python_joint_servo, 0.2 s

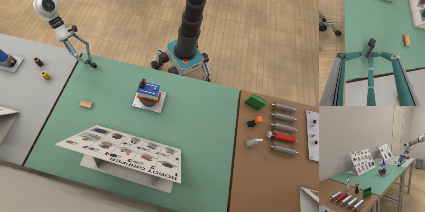R joints 87 126 -117 79 139 -52 1, 105 -765 47, 54 16 -83, 29 -96 0, 9, tips 0 -22 201, 5 -2 198, -4 -2 198. Torso joints 412. Base. Camera 809 -721 875, -33 20 -92, 47 88 2
arm.servo_j([1.513, 2.193, -2.047, 1.384, 2.426, -0.914, 0.016])
arm.gripper.move(0.009)
arm.move_thumb(0.000, -0.022, 0.201)
arm.move_index(0.005, -0.002, 0.198)
arm.move_middle(-0.004, -0.002, 0.198)
torso.move(0.412)
base.move(0.000, 0.000, 0.000)

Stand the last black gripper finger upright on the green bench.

arm.servo_j([1.409, 2.223, -1.968, 1.504, 2.384, -0.843, 0.069])
arm.gripper.move(0.014)
arm.move_thumb(0.000, -0.001, 0.195)
arm.move_index(-0.007, -0.018, 0.189)
arm.move_middle(0.006, -0.019, 0.190)
